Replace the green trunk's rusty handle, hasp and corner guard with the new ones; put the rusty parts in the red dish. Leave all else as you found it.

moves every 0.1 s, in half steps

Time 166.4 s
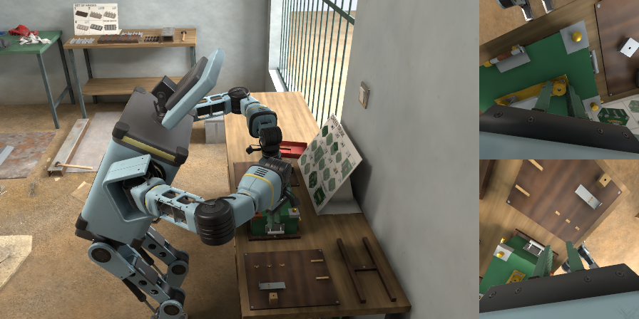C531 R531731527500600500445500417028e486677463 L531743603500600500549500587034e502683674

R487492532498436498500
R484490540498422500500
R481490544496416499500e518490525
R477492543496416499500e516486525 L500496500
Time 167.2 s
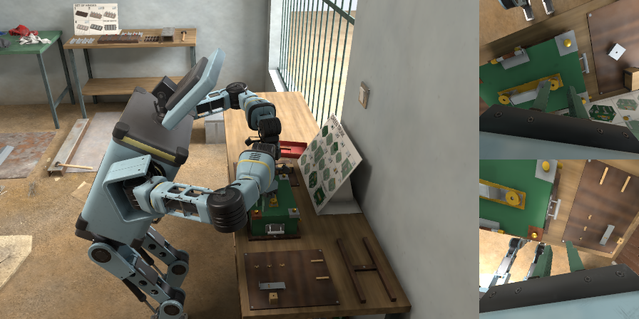C531 R521728545502600496561496421028e494674473 L530735609501600500544500590033e500679678

R468500546497414506500 L478484598500478502500
R466502545499416508500 L477494604500476502500
R469502544499416508500 L478494602500476500500
R469506544501414508500e520502538 L476494601500476500500
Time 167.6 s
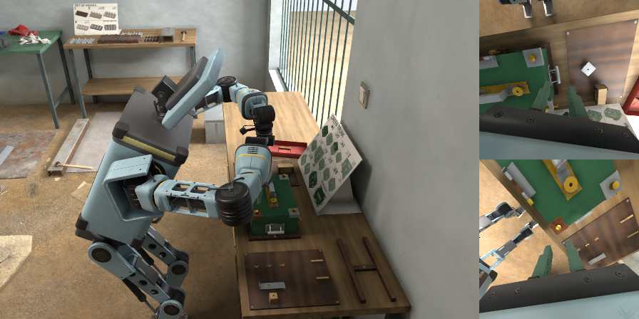C531 R514728555499600494596499473028e499676481 L525733631501600499527500596033e488679696

R468510546501414506500 L476496601500478500500e434500571
R470510546503416507500 L478498598502478502500
R472514546503416509500 L483496578502482502500
R474520547503414507500 L487498555500486500500
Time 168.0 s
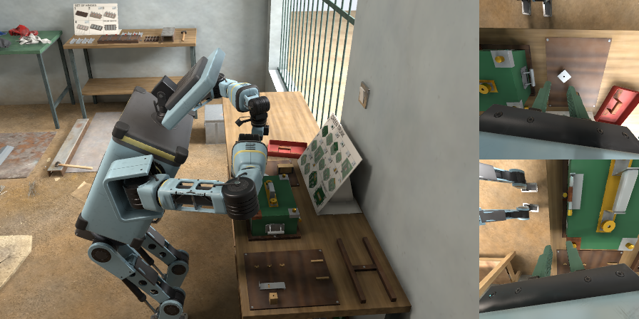C531 R507731565497600494593505537028e503678490 L521732650500600500512500599033e475680710

R478524547505414505500 L493498529
R480528547505414505500
R486536548506416503500e514522541
R490542551508416501500
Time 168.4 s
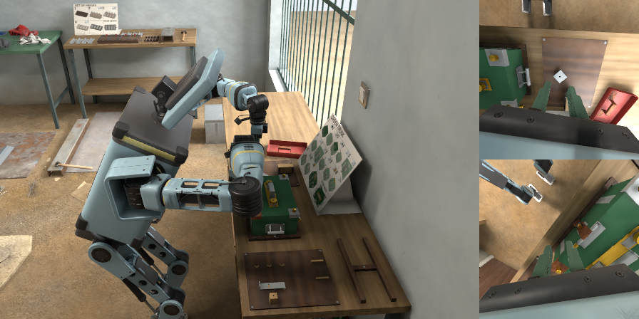C531 R504738575498600496551504586028e506683499 L520732652501600500511500599033e472680713

R494544552508416499500
R496546548506420499500
R498538538506436499500
R498526528504454499500
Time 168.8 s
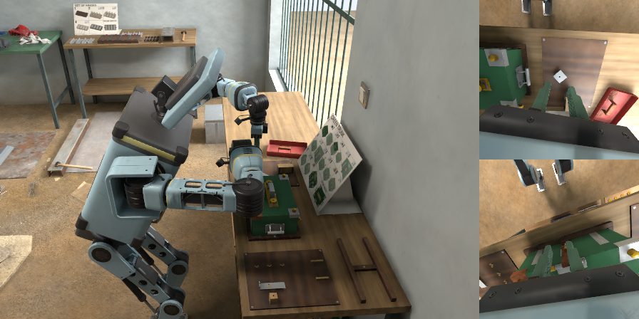C531 R503747585499600500500500600028e508690507 L520732652500600500511500599033e472680713

R500512514502474498500
R499504504
hold
hold
hold
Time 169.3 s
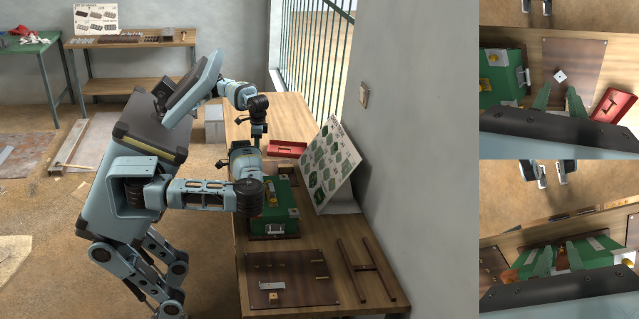C531 R503748586500600500493500600028e509691509 L520732652501600500511500599033e472680712

hold
hold
R514518500
R526536502
R524538502
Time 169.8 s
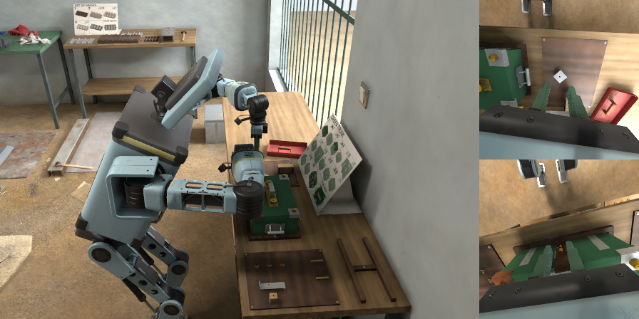C531 R506753586500600500493500600028e509693509 L520732652500600500511500599033e472680712

R516528503
R508516501
hold
hold
R500500500500502500473
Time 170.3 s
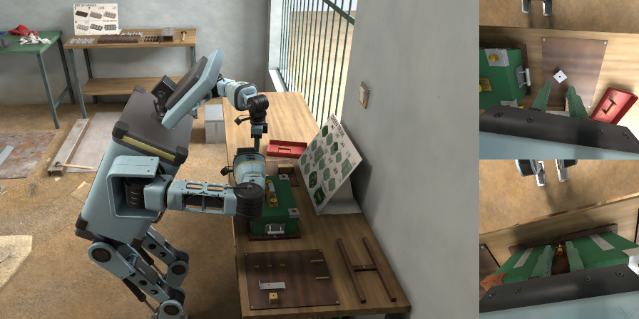C531 R508756586500600500493500600028e509695509 L520732652501600500511500599033e472680712

hold
hold
hold
hold
hold
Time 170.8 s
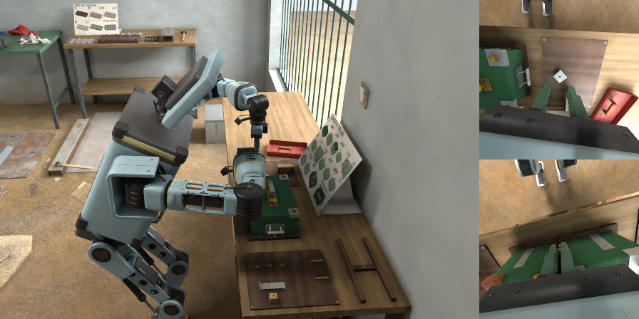C531 R508756586500600500494500600008e509696509 L520732652501600500511500599033e472680712

R500484500
R500466500
R500460500
R494462497
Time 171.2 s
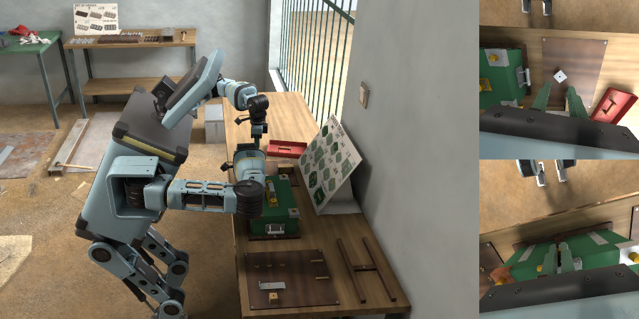C531 R508750586500600500494500600008e509693509 L520732652501600500511500599033e472680712

R480460485
R469464469e495472467
R474482437
R488504409500500500500
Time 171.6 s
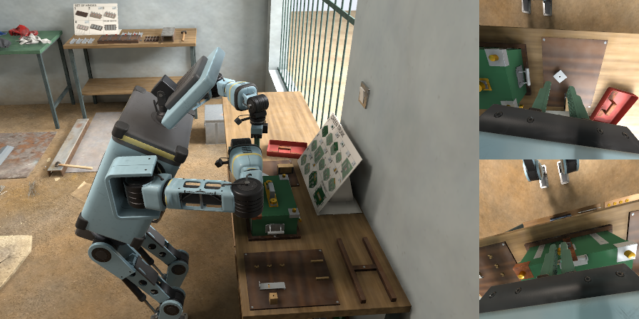C531 R503743579501600500494500600008e507688502 L520732652501600500511500599033e472680712

R497514394
R499514392502500500500
R505512395
R510512396500500502500
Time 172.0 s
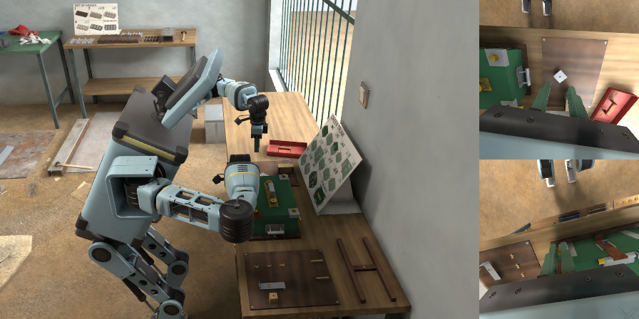C531 R503746556501600502494498600008e498691478 L520732652501600500511500599033e472680713

R519512396502500502500e436502407
R523510396
R526508399502500502500
R530508400502500502500
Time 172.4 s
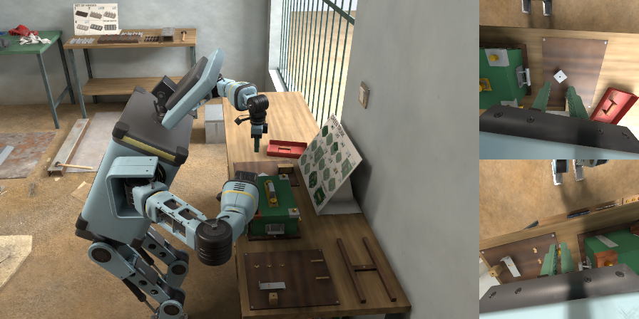C531 R507748533499600503494497600008e483692458 L520732652501600500511500599033e472680713

R536508400
R538508401500500500500
R540508401
R540510401500500500500e452496470
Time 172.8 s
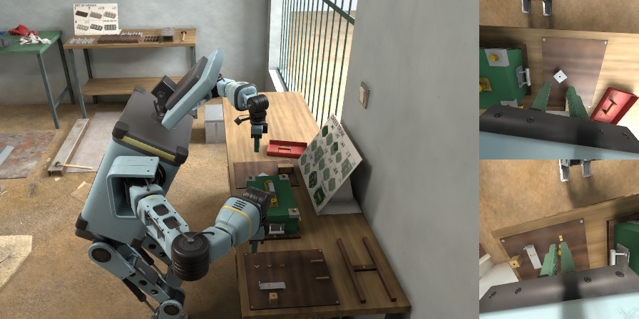C531 R515750512498600505494495600008e469693448 L520732652501600500511500599033e472680713

R540510401498500500500e461494478
R540508401
R540510401494500497500
R537512405492500497500
